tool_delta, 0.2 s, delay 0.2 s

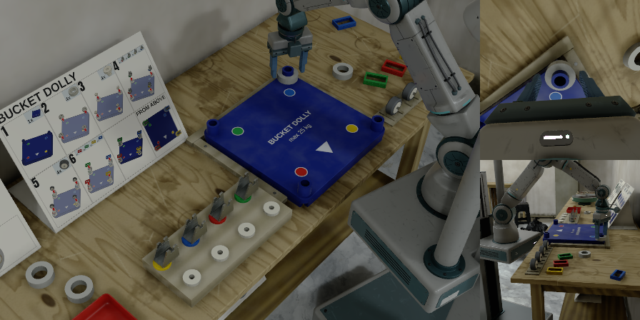R 142 1137 1436, 1 100 0, 95 -1 30, 72. Base. Camera 1200, 1 72 69, 100 -1 0

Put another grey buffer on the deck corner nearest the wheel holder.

R502523468500502521500
